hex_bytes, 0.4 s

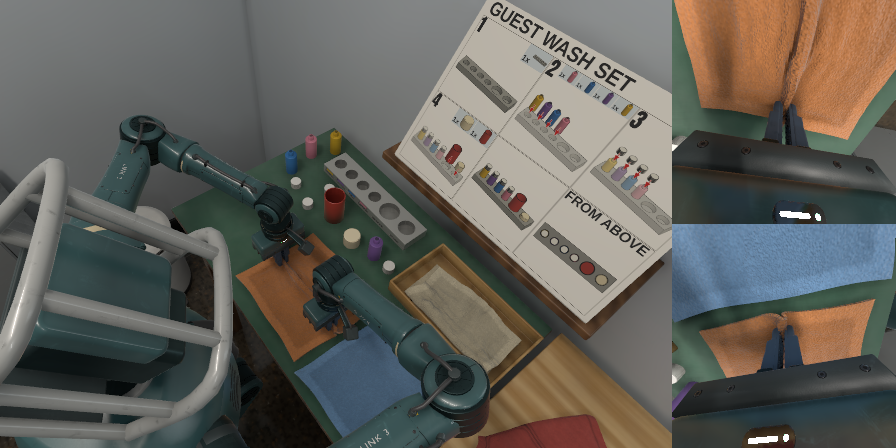R 21 923 401, 0 100 0, -79 0 -61, 4. L -97 923 562, 1 100 0, -79 1 -61, 6. Base. Camera 939, 3 81 59, 100 -4 0

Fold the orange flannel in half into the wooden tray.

7FE7FE7E87F57FE801FFF8068067E1800800800F16800800800
